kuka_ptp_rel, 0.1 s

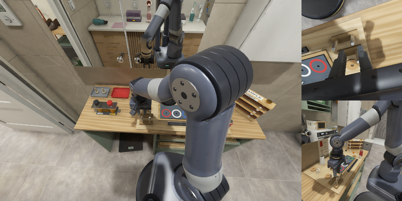R joints -47 29 97 0 53 37, 334 299 139, 0 0 -100, -17 99 0, 26. Torso joints 481. Base. Camera 13 171 718, 58 14 -80, 23 -97 0

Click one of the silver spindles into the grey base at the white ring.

PTP_REL {A1 -0.02, A2 0.29, A3 0.26, A4 0.00, A5 -0.55, A6 0.01}
